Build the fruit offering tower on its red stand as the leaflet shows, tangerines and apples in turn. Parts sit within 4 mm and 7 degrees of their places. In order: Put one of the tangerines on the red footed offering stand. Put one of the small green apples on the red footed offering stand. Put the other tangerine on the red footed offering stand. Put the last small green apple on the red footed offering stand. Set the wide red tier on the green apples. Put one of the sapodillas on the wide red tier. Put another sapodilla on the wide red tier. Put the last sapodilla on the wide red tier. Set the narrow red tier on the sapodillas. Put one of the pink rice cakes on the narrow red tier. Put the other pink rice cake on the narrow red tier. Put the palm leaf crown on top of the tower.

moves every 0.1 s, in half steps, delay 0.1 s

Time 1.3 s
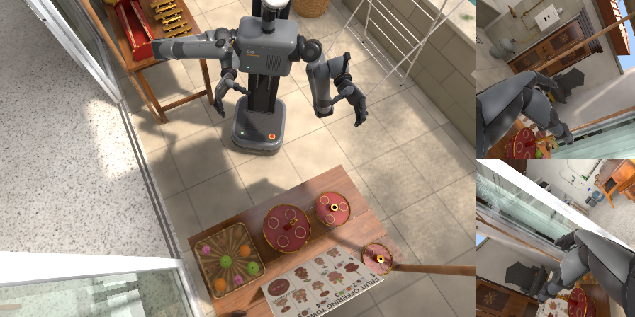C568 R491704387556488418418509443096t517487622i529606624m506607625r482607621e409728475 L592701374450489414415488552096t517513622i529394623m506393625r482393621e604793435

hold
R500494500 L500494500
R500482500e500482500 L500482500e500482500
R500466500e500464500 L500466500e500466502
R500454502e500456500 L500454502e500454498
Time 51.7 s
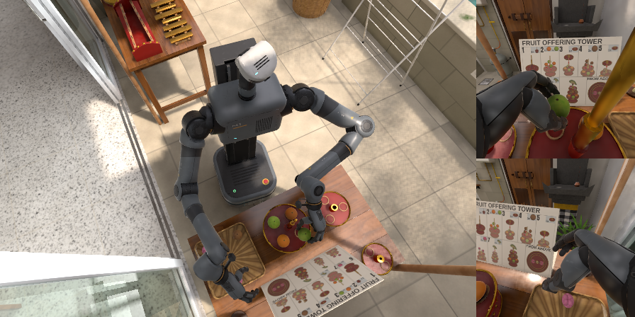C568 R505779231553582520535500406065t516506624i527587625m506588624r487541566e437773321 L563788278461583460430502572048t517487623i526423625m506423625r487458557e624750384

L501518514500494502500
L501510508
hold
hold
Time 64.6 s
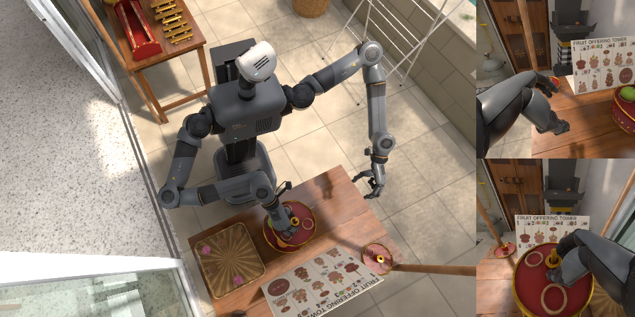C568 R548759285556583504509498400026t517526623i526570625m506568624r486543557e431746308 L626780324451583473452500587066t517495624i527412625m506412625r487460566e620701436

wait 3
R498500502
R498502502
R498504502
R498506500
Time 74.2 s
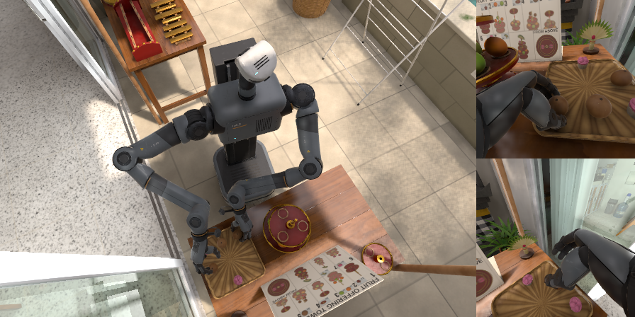C568 R469778247547582468444500417045t516516623i526578625m506577624r487540567e389729340 L490825281466587464428500569041t517483624i526424625m506426625r487459566e571757341

L524430480502504498500t501488498i499507499m500507498r500500497e534478497
L539420464504508498500m500507499r500500497e545456490
L544416458504508498500r500500497e547450492
L546416458504508496500r500500497e544448494
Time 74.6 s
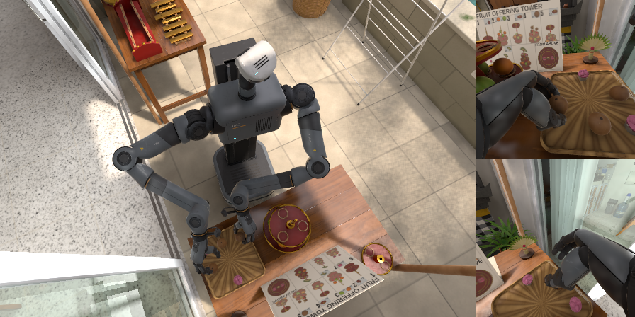C568 R469778247547582468444500417045t516516623i526578625m506577624r487540567e389729340 L495811277466588466430500571038t517481623i526426624m506427624r487459562e578753340

L549416461504506496500e540448496
L551416467504504496500r500499497e540448500
L558418471e543452506
L564420474504502498500e543456510
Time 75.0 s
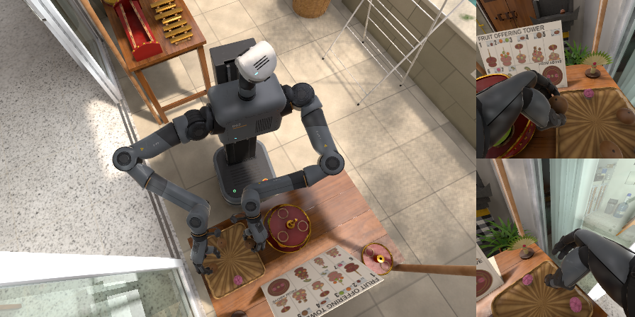C568 R469778247547582468444500417045t516516623i526578625m506577624r487540567e389729340 L506793268468590470433500574037t517481623i526426624m506427625r487459559e587742340

L568424476504500496500r500499499e543454514
L570426479504500496500
L575430483
L579434489502500498500
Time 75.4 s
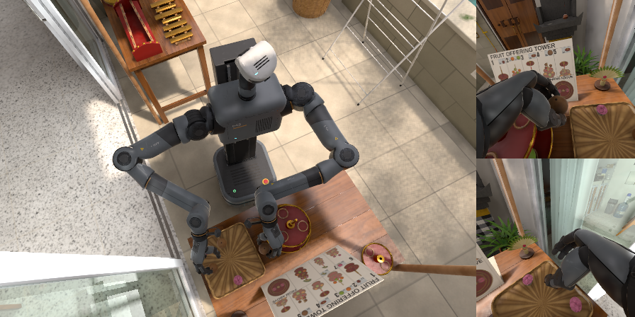C568 R469778247547582468444500417045t516516623i526578625m506577624r487540567e389729340 L521776262470591473433501575037t517481623i526426624m506427625r487458557e597732343

L586444496
L591460508500500500500e559472549
L597482523498500502500
L594500537496498504500
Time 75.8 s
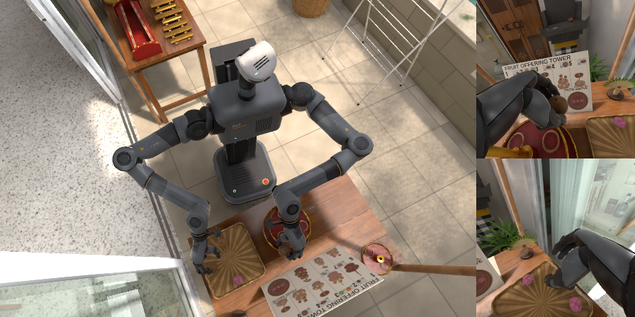C568 R469778247548582468444500417045t516516623i526578625m506577624r487540567e389729340 L540764261471592473434501575037t517481623i526426624m506427625r486458557e609725351

L584516556495496507500
L569526570495494507500
L545532578494492505500e544500580
L523532578494492505500
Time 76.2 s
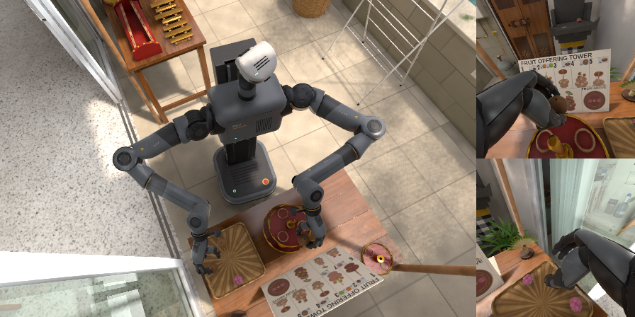C568 R469778247547582468444500417045t516516623i526578625m506577624r487540567e389729340 L560767274467589468431501572037t517481623i526426624m506427625r486458557e625726374

L510524559496494502500
L503514536498496502500
L500508518
L499504510
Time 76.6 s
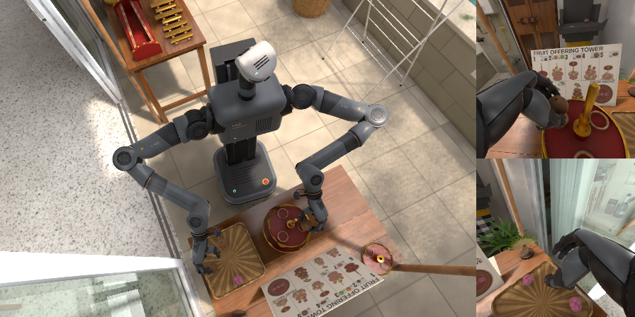C568 R469778247547582468444500417045t516516623i526578625m506577624r487540567e389729340 L562772285467587464428501569037t517481623i526426624m506427625r486458557e628727381

L501502506502498500500
hold
L500500500500500500500
hold
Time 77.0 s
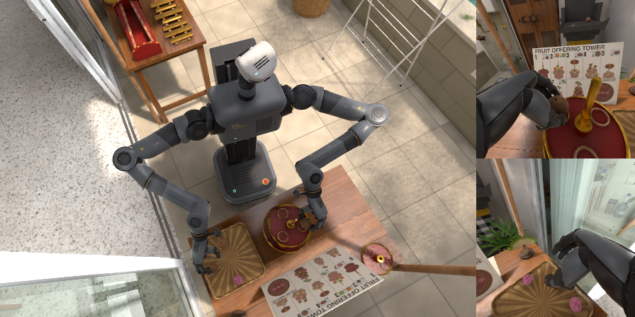C568 R469778247547582468444500417045t516516623i526578625m506577624r487540567e389729340 L562772287467587464427501569037t517481623i526426624m506427625r486458557e628727382

hold
hold
L498520496
L495538492
L497540492
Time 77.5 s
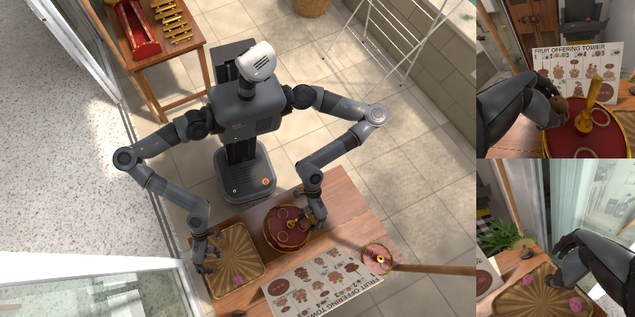C568 R469778247547582468444500417045t516516623i526578625m506577624r487540567e389729340 L562774287467587464428501569037t517481623i526426624m506427625r486458557e628728382

L500532496498500502500t501492499i500504500m500504499
L500518500t500497500i500501500m500501500
Lt500501500i500499500m500499500
Lt500501500i500499500m500499500
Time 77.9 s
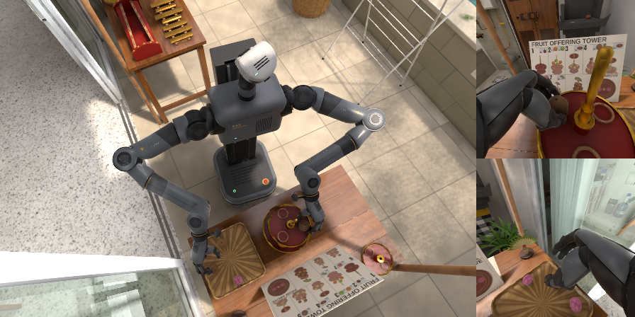C568 R469778247547582468444500417045t516516623i526578625m506577624r487540567e389729340 L561781285466587464427500569038t517481624i526426625m506427625r486458557e628733381

Lt500502500i500498500m500498500
Lt500502500i500498500m500498500
Lt500505500i501494500m500493500r500501502
Lt500507500i501493500m500492500r500501505
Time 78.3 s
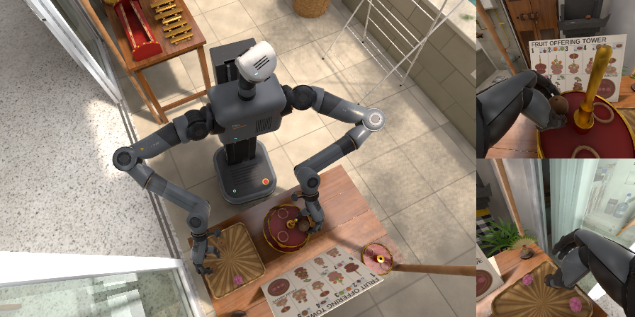C568 R469778247547582468444500417045t516516623i526578625m506577624r487540567e389729340 L561781285466587464427500569043t517484624i526424625m506425625r486458557e628733381

Lt500505500r500502506
Lt500503500r500501506
Lr500501505
hold
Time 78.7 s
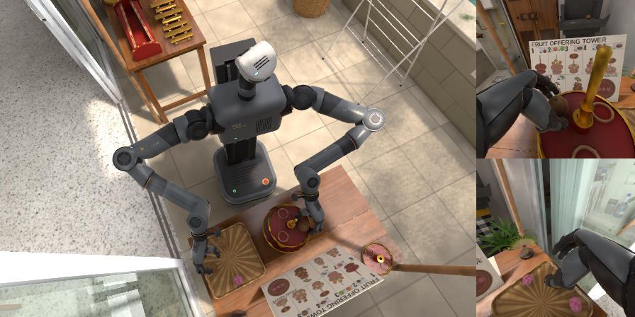C568 R469778247547582468444500417045t516516623i526578625m506577624r487540567e389729340 L561781286466587464427500569056t517489624i527417625m506417625r487460563e628733381

R500502502500502500500t500497500i500503500m500503500 L502496502r500500502
R499516514498510500500t500495500i501505500m500506500 L507476507
R501532530498518498500 L515456513500498500500e508468517
R500548546498526496500 L542462518498490500500e513460533
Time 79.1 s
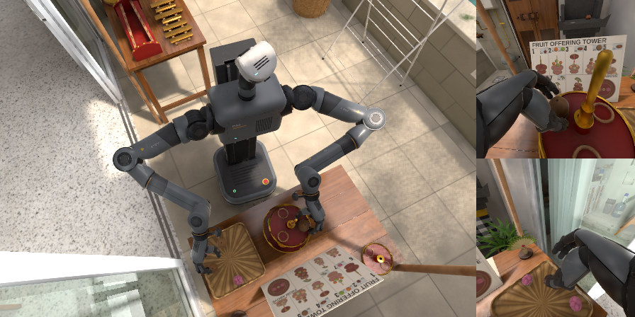C568 R469779248546582466441500419050t516513623i527580625m506580624r487540567e389731340 L562779286466587464428500569057t517490624i527417625m506417625r487460566e628731382

R501560556496532496500 L570482520498482500500
R502566560496534496500 L588508516498474502500
R504566560496536496500 L595528507496468502500
R506566560496536496500e530612523 L594540499496466502500
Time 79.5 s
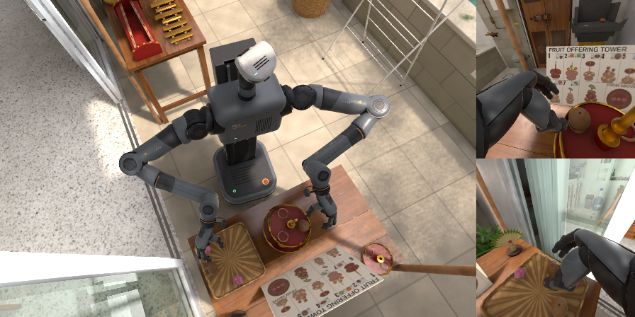C568 R468792259540579454424500435055t516511623i527582625m506583624r487540567e391743341 L576775290470586458419500559057t517490624i527417625m506417625r487460566e631725392

R505566558496534498500e540630544 L592544493496466502500
R501564556496534498500e547620554 L590546494496464500500
R501558550496532498500e547600554 L588546494496464500500
R501542536498522498500e538568543 L584544492496468500500
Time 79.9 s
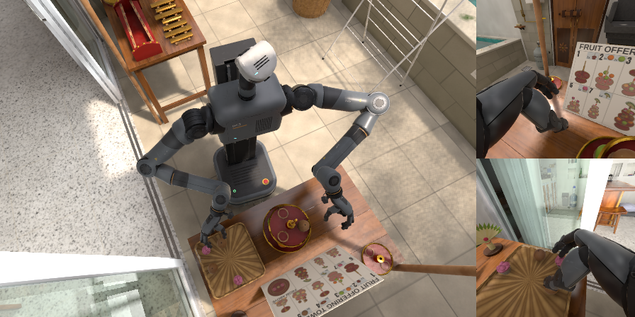C568 R469806272527577442410499457055t516511623i527582625m506583624r487540567e399768349 L597784288481584449406500535057t517490624i527417625m506417625r487460566e631727396

R502526522498514500500e525540530 L576540493496470500500
R501514512498508500500e516524519 L554530495496478500500
R501508508e512518517 L534518497498486498500
R498504502500502500500e509514515 L518508498498492498500
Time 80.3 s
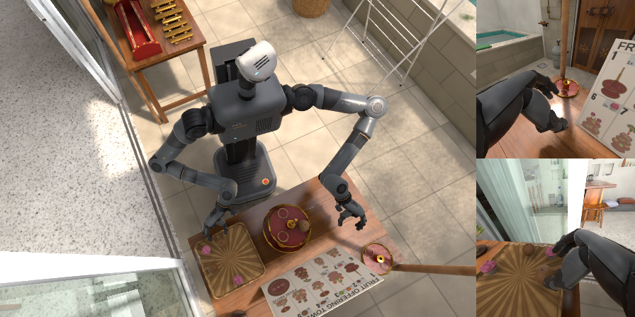C568 R469812278520575438405499469055t516511623i527582625m506583624r487540567e405779357 L614794286493583444401500513057t517490624i527417625m506417625r487460566e631732395

Re507510513 L508504499500496500500
L504502500
hold
hold
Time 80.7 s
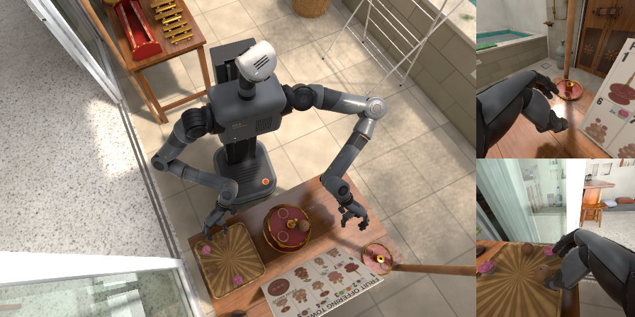C568 R469813278520576438405499469055t516511623i527582625m506583624r487540567e406781359 L616794286494583444401500511057t517490624i527417625m506417625r487460566e631732394

R509516487e516516504
R516534474e533530509
R515540470e537532511
R512540475t500504500i500497500m500497500e533526511
